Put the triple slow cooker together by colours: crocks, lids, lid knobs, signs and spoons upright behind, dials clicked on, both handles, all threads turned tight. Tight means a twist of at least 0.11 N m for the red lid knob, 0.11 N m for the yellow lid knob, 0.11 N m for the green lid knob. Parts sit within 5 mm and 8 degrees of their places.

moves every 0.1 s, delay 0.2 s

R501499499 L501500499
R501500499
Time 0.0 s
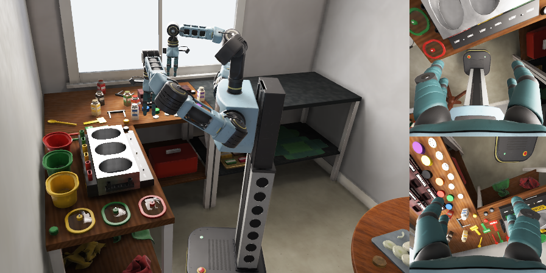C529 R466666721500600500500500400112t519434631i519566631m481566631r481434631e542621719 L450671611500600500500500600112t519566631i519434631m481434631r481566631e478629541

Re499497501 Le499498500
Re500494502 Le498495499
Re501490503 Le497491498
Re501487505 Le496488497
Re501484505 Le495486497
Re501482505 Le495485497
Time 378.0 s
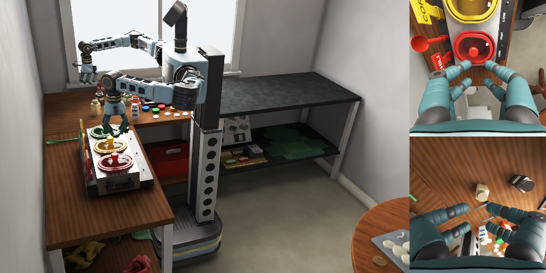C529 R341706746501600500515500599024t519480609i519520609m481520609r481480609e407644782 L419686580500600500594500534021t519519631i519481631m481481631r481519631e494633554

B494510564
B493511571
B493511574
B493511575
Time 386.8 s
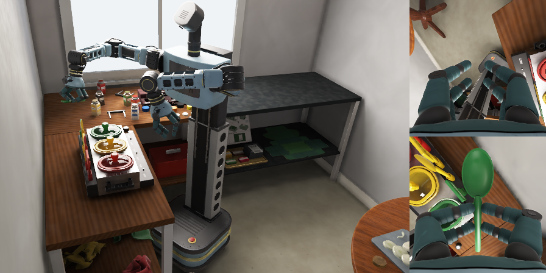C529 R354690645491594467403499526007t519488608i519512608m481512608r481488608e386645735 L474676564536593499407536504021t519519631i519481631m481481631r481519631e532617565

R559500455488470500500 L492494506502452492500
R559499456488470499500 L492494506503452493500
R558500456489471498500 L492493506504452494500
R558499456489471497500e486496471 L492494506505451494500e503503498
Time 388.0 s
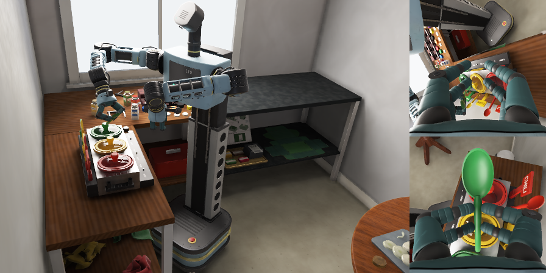C529 R411690604539578450420501439007t519488608i519512608m481512608r481488608e378644710 L463670571499581559501559419021t519519631i519481631m481481631r481519631e535619564

R547500464495486495500 L489492513508452503500e548507502
R540500469496489496500 L487492515507454504500e545509504
R531500477497493497500 L485495517506461504500
R522499484498495498500 L483499518504470504500
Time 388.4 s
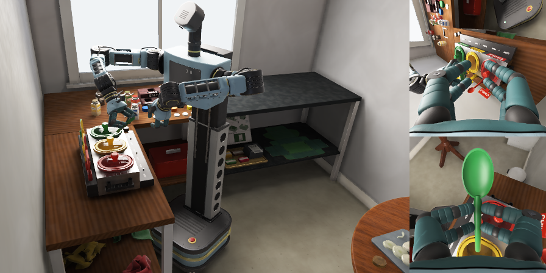C529 R428690592551573455433501426007t519488608i519512608m481512608r481488608e377643693 L459668574465575556540566436021t519519631i519481631m481481631r481519631e549619565

R513499491 L483504518502481503500
L486506515
L491506510
R501500501
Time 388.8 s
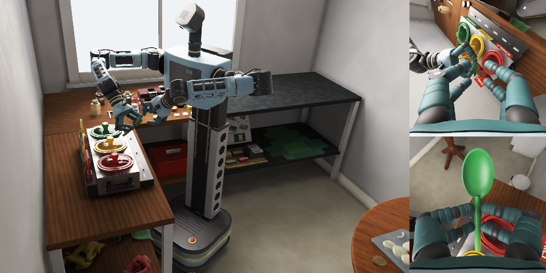C529 R435690587556571456438501422007t519488608i519512608m481512608r481488608e379645683 L452668579445571544555570456021t519519631i519481631m481481631r481519631e558620567

hold
hold
hold
hold
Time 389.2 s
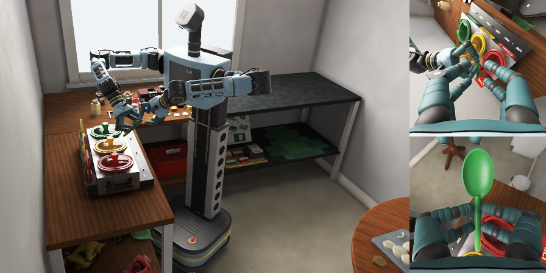C529 R435690587556571456438501422007t519488608i519512608m481512608r481488608e379645683 L451669580445571544556571456021t519519631i519481631m481481631r481519631e557620567

hold
L500500501
R500499501 L499500502
hold
R499499502
hold
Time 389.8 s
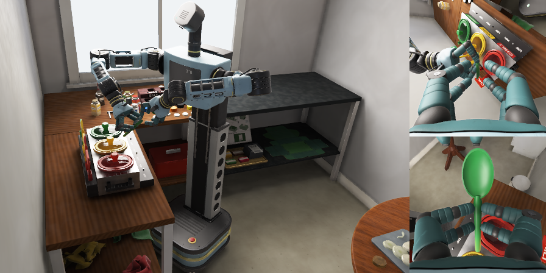C529 R435690587556571456438501422007t519488608i519512608m481512608r481488608e379645683 L451669580445571544555571456021t519519631i519481631m481481631r481519631e557620567

hold
R501500501
hold
B500500498
B499500493
B498501485
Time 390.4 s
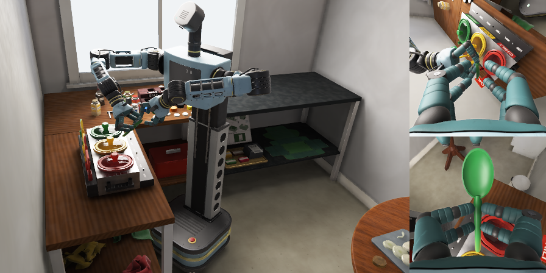C529 R435690587556571456438501422007t519488608i519512608m481512608r481488608e379645684 L451669581445571544555571456021t519519631i519481631m481481631r481519631e557620567

B496501476
B495502468
B494502461
B493502454
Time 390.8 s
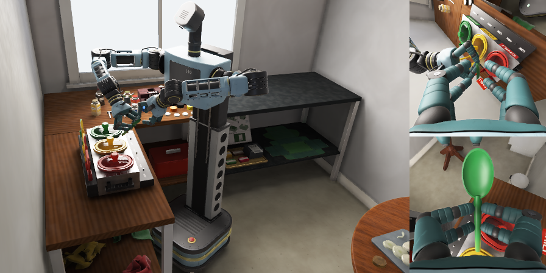C529 R431690591553571453434501425007t519488608i519512608m481512608r481488608e381645692 L447669584447571547553571453021t519519631i519481631m481481631r481519631e550620564

B492502447
Rt500501500m500497498r500503498 B491503440
B491504434
B490504430
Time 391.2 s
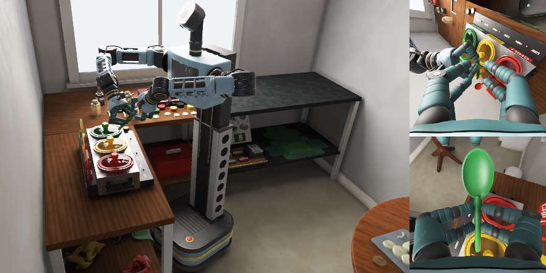C529 R422690604546571446424501435007t519488608i519512608m481512608r481488608e388645713 L437669595454571554546571446021t519519631i519481631m481481631r481519631e535620560

B489504426
B488504422
B488505418
B488505416
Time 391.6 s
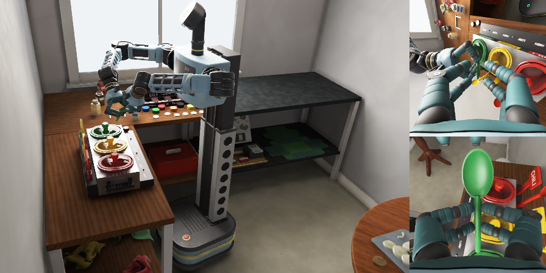C529 R413690625534571438412501453008t519488609i519512608m481512608r481488608e402645739 L425669613467571562534571438021t519519631i519481631m481481631r481519631e513620558

B488505415
B488504415
B488505415
B488505416
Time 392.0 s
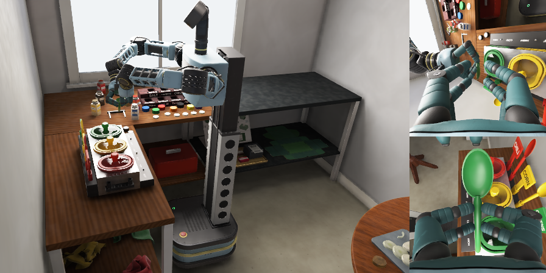C529 R408690648520571432404501473008t519488609i519512608m481512608r481488608e419645759 L417669633481571568519570432021t519519631i519481631m481481631r481519631e495620560

B488505418
B488504421
B489504425
B490504429
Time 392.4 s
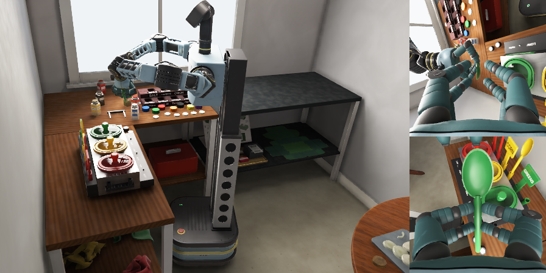C529 R409690678500571429400501501008t519488609i519512608m481512608r481488608e453645783 L413669661500571570500570429021t519519631i519481631m481481631r481519631e465620571

B490503433
B491503438
B492503445
B493503452
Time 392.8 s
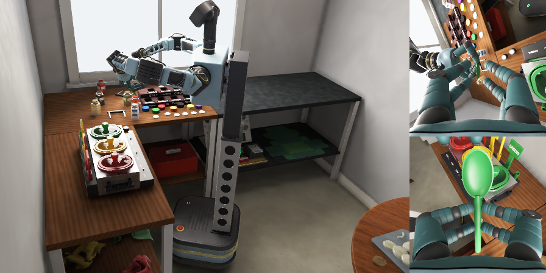C529 R414690697487571430402501519008t519488609i519512608m481512608r481488608e473645791 L415669680513571569487570430021t519519631i519481631m481481631r481519631e452620580

B494502459
B495501466
B496501474
B497501482
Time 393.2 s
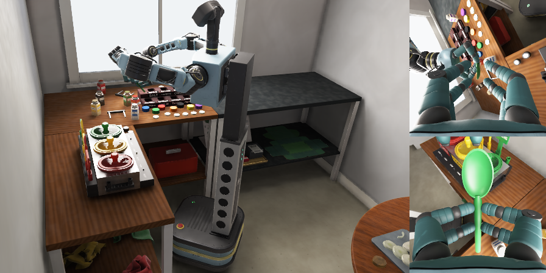C529 R421690712477571433406501533008t519488609i519512608m481512608r481488608e493645796 L420669695523571567477570433021t519519631i519481631m481481631r481519631e441620590

B499501491
hold
hold
hold
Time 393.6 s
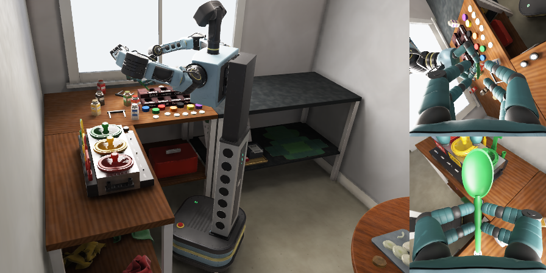C529 R424690717473571434408501539008t519488609i519512608m481512608r481488608e501645797 L422669700527571565473570434021t519519631i519481631m481481631r481519631e437620594

hold
hold
L503504504
L505510508500500499500
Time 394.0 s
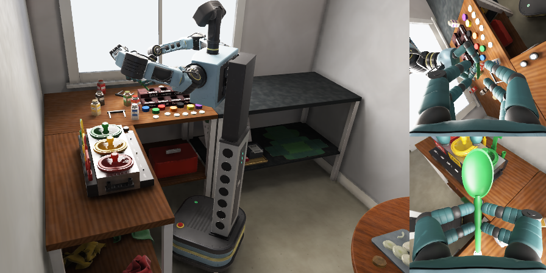C529 R424690717473571434408501538008t519488609i519512608m481512608r481488608e501645797 L422669700527571565473571434021t519519631i519481631m481481631r481519631e437620594

L507516513
L508518516
L508517515
Rt500502499m500498499r500502499 L508513513
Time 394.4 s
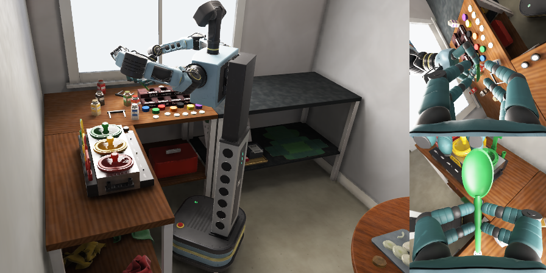C529 R424690717473571435408501539008t519488609i519512608m481512608r481488608e501645797 L423672703528571565473571434021t519519631i519481631m481481631r481519631e435620597

L506508508501500500500
hold
hold
hold
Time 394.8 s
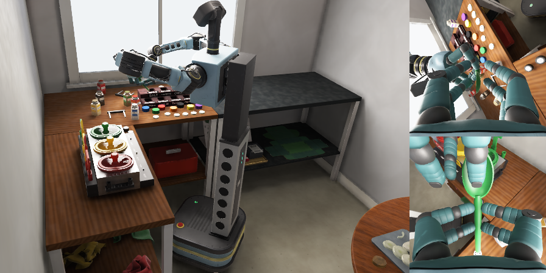C529 R424690717473571434408501538007t519488609i519512608m481512608r481488608e501645797 L424676707528570565474571435021t519519631i519481631m481481631r481519631e434620600

hold
Lt500496500i500505500m500504500r500495500
hold
Lt500496500m500504500r500495500
Lt500496500i500505500m500504500r500495500
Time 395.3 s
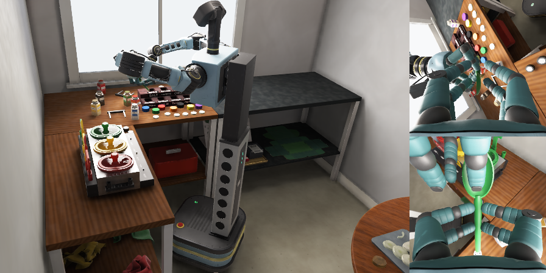C529 R424690717473571434408501539007t519488609i519512608m481512608r481488608e501645797 L424676707528570566474571435018t519517631i519483631m481482631r481517631e434620600

Lt500496500i500505500m500504500r500495500
Lt500496500m500504500r500495500
Lt500496500i500505500m500504500r500501500
Lt500496500i500505500m500504500r500501499
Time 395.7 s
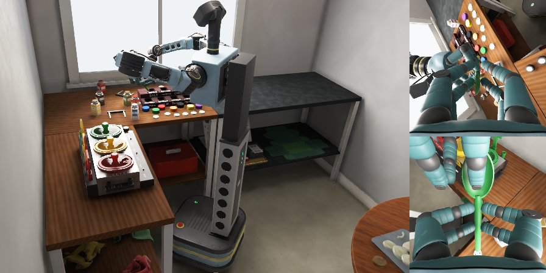C529 R424690717473571434408501539007t519489609i519512608m481512608r481488608e501645797 L424676707528570566474571435006t519512631i519489631m481488631r481512631e434620600

Lt500496500i500505500m500505500r500501499
Lt500496500i500504500m500505500
Lt500496500m500499500
Lt500495497i500509495m500509495r500490496
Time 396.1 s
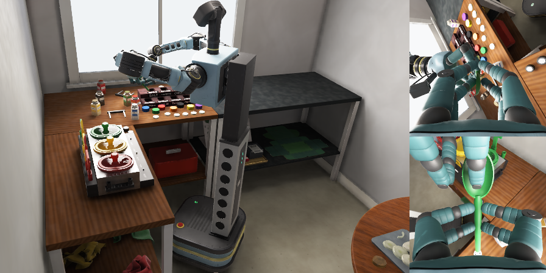C529 R424690717473571434408501538007t519489609i519512608m481512608r481488608e501645797 L424676707528570566474571435000t519508631i519494631m481491631r481514631e434620600

Lt500493496i500513493m500512493r500486494
Lt500499498i500505497m500505498r500495498
hold
Lt500499500
Lr500495499
Li500503499
Ri500498499m500498499 Lt500498499
Rt500501500i500499500m500499500r500501500
Rt500499500i500501500m500501500r500499500
Rt500496500i500503500m500503500r500497500
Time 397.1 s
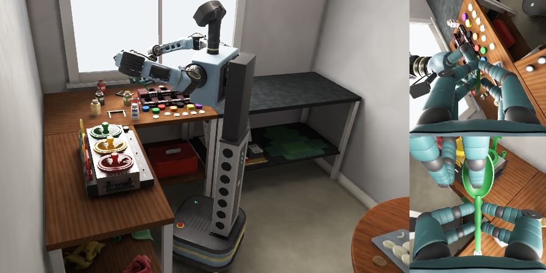C529 R424690717473571434408501538007t519488609i519512608m481512608r481488608e501645797 L424676707528570566474571435000t519508631i519494631m481491631r481513631e434620600

Rt500494500i500505500m500505500r500494500
Rt500492500i500508500m500508500r500492500
Ri500505500m500506500r500495500
Rt500497500r500497500
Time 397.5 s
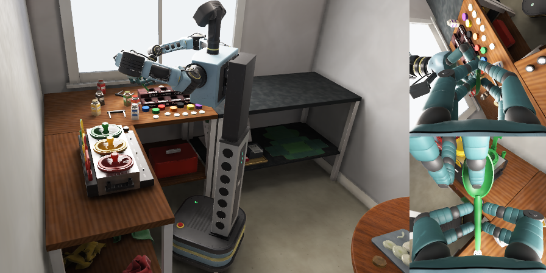C529 R424690717473571434408501539015t519484609i519516609m481515609r481484609e501645797 L424676707528570566474571435000t519508630i519494631m481491631r481513631e434620600

R501499500i500501500m500501500
R503495504
R506489509
R509482515
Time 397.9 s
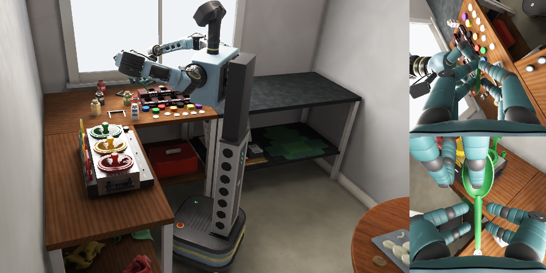C529 R424690717473571434408501539024t519480609i519520609m481520609r481480609e501645797 L424676707528570566474571435000t519508630i519494631m481491631r481513631e434620600

R511478519
R510479519
R508483515
R505489509
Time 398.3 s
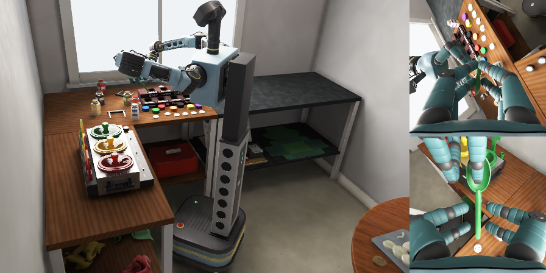C529 R426685722473571435408501539024t519480609i519520609m481520609r481480609e504644799 L424676707528570566474571435000t519508630i519494631m481491631r481513631e434620600

hold
L501500499
hold
hold
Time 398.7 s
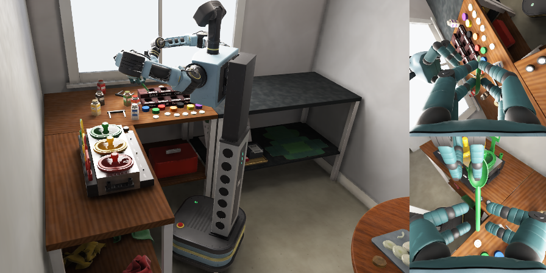C529 R427681725473571434408501538024t519480609i519520609m481520609r481480609e508643800 L424677707528570566474571435000t519508630i519494631m481491631r481513631e434620600

R505500505501500499500 L495499495499501500500
R509500512503500499500 L488498490498503501500
R516501523506500497500 L478497481496505502500
R522502533510500496500 L468496474493508504500
R529503543515500493500 L459495466490512506500
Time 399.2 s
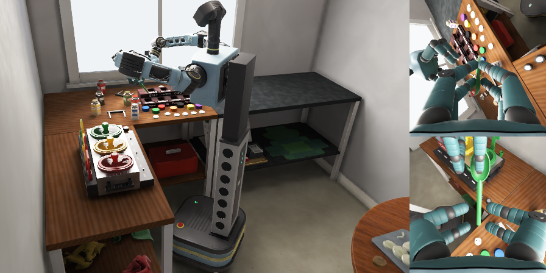C529 R429682728474573436408501539024t519480609i519520609m481520609r481480609e510643802 L421676704529571564471570434000t519508630i519494631m481491631r481513631e434621599

R534503550520500491500e523486505 L451494461488516508500
R537503555524500488500e522485504 L447493458486520511500
R538503557526500487500e521485503 L445493456485522513500
R539504558527500487500e519489502 L444493456484523515500
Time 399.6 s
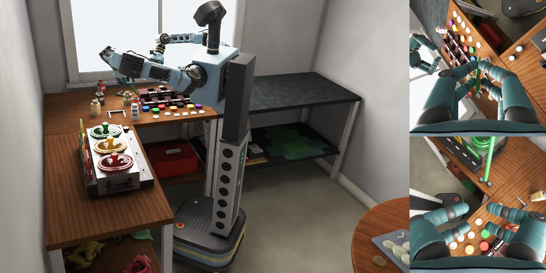C529 R437683742479583449408500539024t519480609i519520609m481520609r481480609e516641804 L409675694532579552459561432000t519508630i519494631m481491631r481513631e433622600

R539504557527500487500e516490501 L444492455484524516500e492498527
R538504555526500487500 L445492455485524517500e492500526
R536503552523500488500 L445493455486524518500
R531503546519500490500 L445494455488523518500
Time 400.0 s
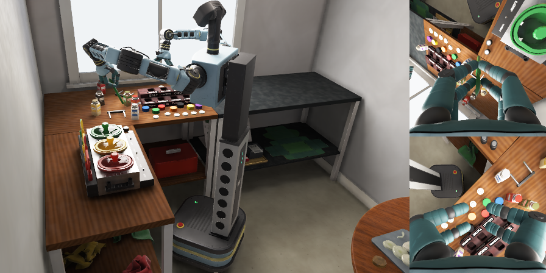C529 R449685764491597478408500539024t519480609i519520609m481520609r481480609e525636805 L389673676529592527431539439000t519508630i519494631m481491631r481513631e430620609

R527503540515500493500 L446494454490522518500
R521503530510500495500 L447494455491520517500
R516501521507500496500 L450494457493517515500
R510500512 L456498462495513512500
